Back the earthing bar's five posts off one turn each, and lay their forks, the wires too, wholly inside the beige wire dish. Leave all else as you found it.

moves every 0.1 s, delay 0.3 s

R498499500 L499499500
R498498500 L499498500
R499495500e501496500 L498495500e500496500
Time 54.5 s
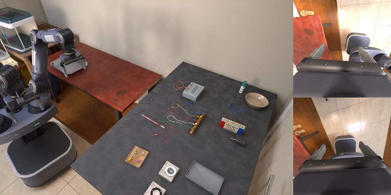C542 R359674406500600500430500429110e290648423 L392670491500600500430500429110e331634534

R499491500e500491500 L498490500e500491500
R498486500e499486500 L498486500e500486500
R498482500e500483500 L499483500e500483500
R499479500e501481500 L499479500e501480499
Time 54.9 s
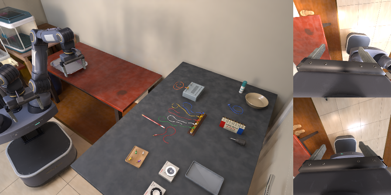C542 R359673406500600500430500429110e290648423 L392669491500600500430500429110e331634534

R499476500e503482500 L499475500e501479499
R499474500e502481501 L498474500e502479499
R499475500e501479500 L498475500e501479499
R498476500e500478500 L498476500e501478499
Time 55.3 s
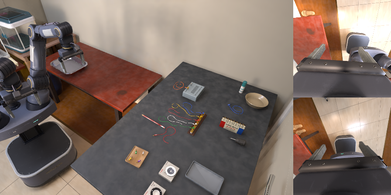C542 R359664406500600500430500429110e290640423 L392661491500600500430500429110e331626534

R498476500e500478500 L499476500e501479499
R499477500e500479500 L499477500e501479499
R499478500e500479499 L498478500e500479500
R499478500e500479499 L498478500e500478500
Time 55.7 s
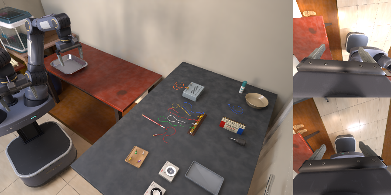C542 R359654406500600500430500429110e291631423 L392650491500600500430500429110e331617534

R498477500e500479500 L498477500e500479500
R498476500e500478500 L499476500e501478499
R498476500e500478500 L499476500e501478499
R499477500e500479500 L498477500e500478499
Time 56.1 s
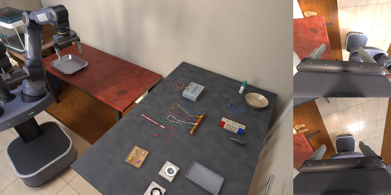C542 R359644406500600500430500429110e291621423 L392640491500600500430500429110e331607534

R499477500e501478500 L498476500e500478500
R499477500e500479499 L498477500e500478500
R498475500e500478500 L498475500e501478499
R498476500e500478500 L498477500e501478499
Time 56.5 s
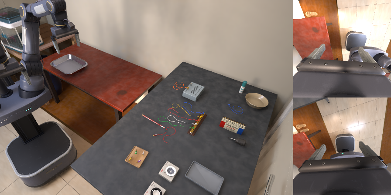C542 R359634406500600500430500429110e291611423 L392630491500600500430500429110e331597534

R498477500e500479500 L499477500e501478499
R499477500e500479499 L499477500e501479499
R499477500e500479499 L498477500e500478500
R498477500e500479499 L498477500e500478500
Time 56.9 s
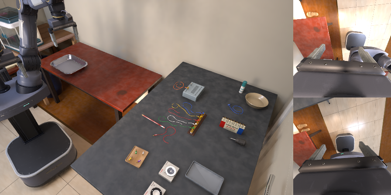C542 R359624406500600500430500429110e290601423 L392620491500600500430500429110e331587534

R498476500e500478500 L498476500e501478499
R498477500e500479500 L498477500e501478499
R498478500e501479499 L498478500e500478500
R498482500e499478498 L498482500e499479500
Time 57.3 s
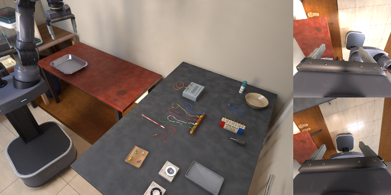C542 R359614406500600500430500429110e291591423 L392610491500600500430500429110e331577534

R498486500e497481499 L498486500e499482500
R498491500e499489500 L498491500e500489500
Re501497500 L499495500
hold
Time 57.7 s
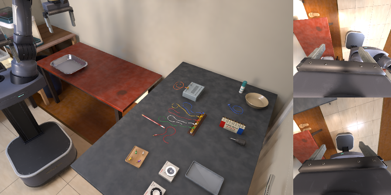C542 R359605406500600500430500429110e290581423 L392602491500600500430500429110e331567534

hold
R498498500
hold
hold
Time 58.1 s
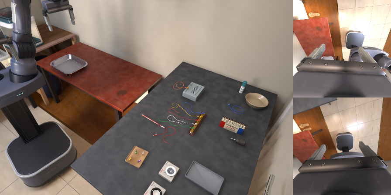C542 R359604406500600500430500429110e290578423 L392600491500600500430500429110e331564534

B502501500
B506504499
B512508499
B518512499
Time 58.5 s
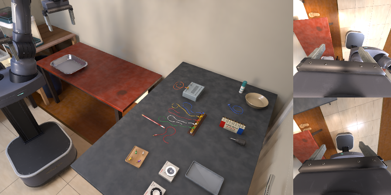C542 R359604406500600500430500429110e290578423 L392600491500600500430500429110e331564534

B524515498
B530518497
B535522497
B539525497
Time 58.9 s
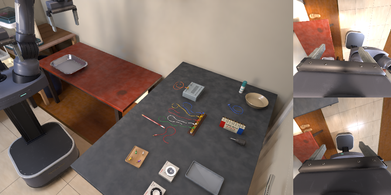C542 R366604404500600500429500429110e296578422 L399600489500600500429500429110e337564533

B543527496
B547529496
B550532496
B553534496
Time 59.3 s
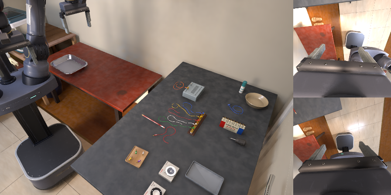C542 R383604399500600500429500430110e312578417 L417600483500600500429500430110e354564528

L498499501 B557535495
B558536495
B561538495
B560537495
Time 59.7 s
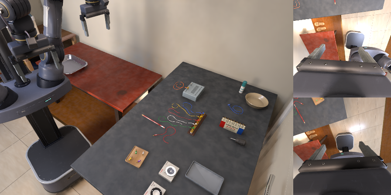C542 R409604392500600500428500431110e337578411 L443600476500600500428500431110e380564521

B561538495
B562539494
B561539494
B558536495
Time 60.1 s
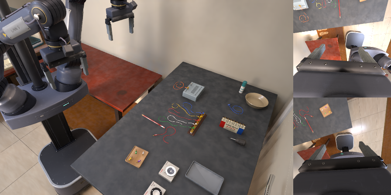C542 R437604383500600500427500432110e365578403 L473600466500600500427500432110e410564513

B555535496
B553533496
B551532495
B547529496
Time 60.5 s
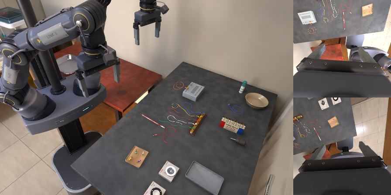C542 R466604373499600500426500433110e394578395 L504600455499600500426500433110e441564503

B542527497
B538524497
B534521497
B529518497
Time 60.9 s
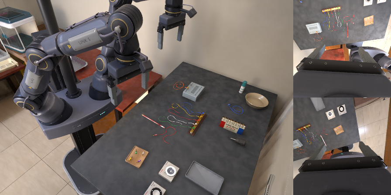C542 R490604365499600500425500434110e419578387 L528600447499600500425500434110e467564495

B524515498
B517511499
B511507499
B506504499
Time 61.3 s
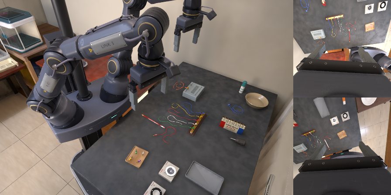C542 R504604359500600500424500435110e435578382 L544600441500600500424500435110e484564490

hold
hold
hold
B502504500
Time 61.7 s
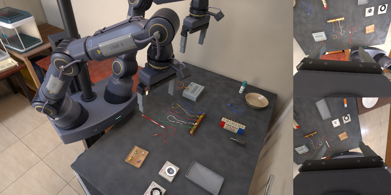C542 R509604358500600500424500435110e441578380 L548600439500600500424500435110e491564488

B507514500
B514527500
B521539500
B525547500
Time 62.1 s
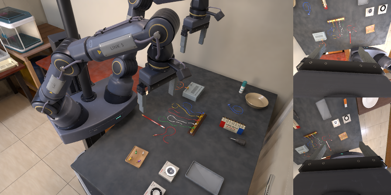C542 R510604358500600500424500435110e442578380 L549600439500600500424500435110e492564488

B526551500
B525549500
B523544500
B519535500
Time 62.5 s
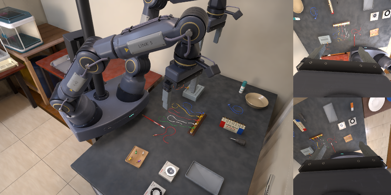C542 R530604362500600500424500435110e459578384 L569600444500600500424500435110e509564491

B513524500
hold
hold
hold
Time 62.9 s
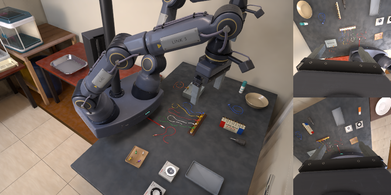C542 R550604367500600500424500435110e480578389 L589600448499600500424500435110e530564496

hold
hold
hold
hold
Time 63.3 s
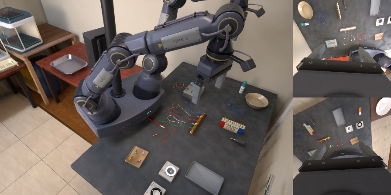C542 R549603367500600500424500435110e482577389 L589600448500600500424500435110e532564497

hold
R479499495 L494519495500517500460
R460500489 L490539490500534499460
R451499487 L486546488500540499460
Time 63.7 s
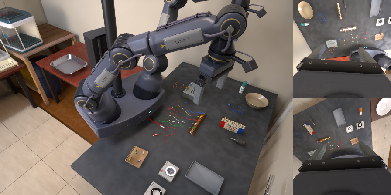C542 R550604367500600500424500435110e483578389 L590600449500600500424500435110e532564497

R451499488 L486546488500540500500
R454499488 L489546489500539500460
R454499487 L489547488500540500460
R453499487 L488546488499540500460
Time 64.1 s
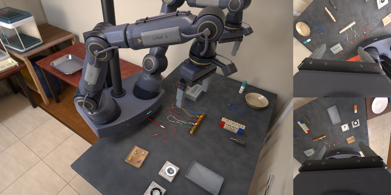C542 R534604362500600500424500435110e466569388 L586616444500600500403500477099e530564499

R455499488 L488545489499540500460
R460499490 L488545489500540500472
R468499492 L489545489500540499500
R479500495 L489546489499540499500
